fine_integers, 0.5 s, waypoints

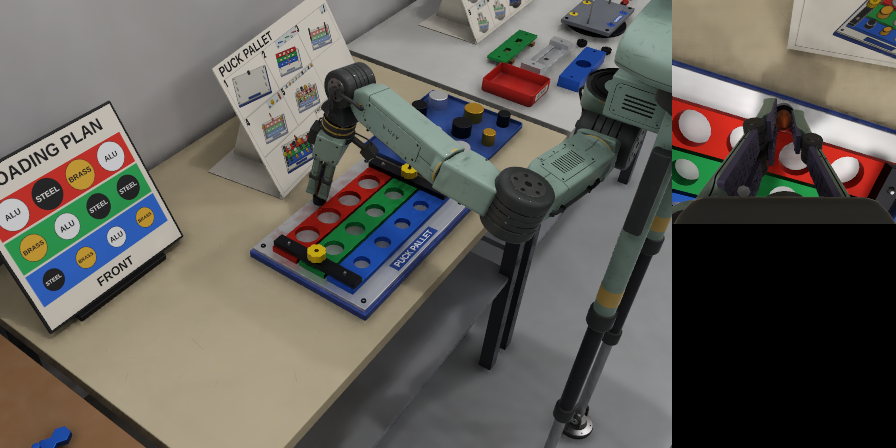R 657 342 67, 22 7 -97, 30 -95 0, 14. Base. Camera -58 1260 985, 45 -61 -66, -80 -60 1
65660,34247,6727,-30530,-4686,-3500,1444,0,0,0

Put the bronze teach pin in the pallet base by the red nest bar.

65646,34239,6505,-30554,-4691,-3467,2664,5,17,0
